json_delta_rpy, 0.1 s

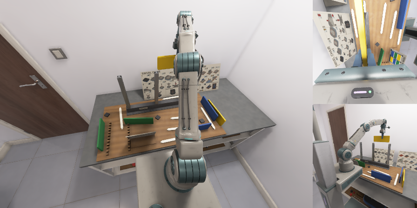R 671 -156 504, -1 0 -100, -100 0 1, 12. Base. Head -11 49. Camera 0 134 855, 64 -13 -76, -20 -98 0

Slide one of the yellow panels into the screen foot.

{"arm": {"position": {"x": 0.4, "y": -0.4, "z": -1.2}, "grip": 0.00}}
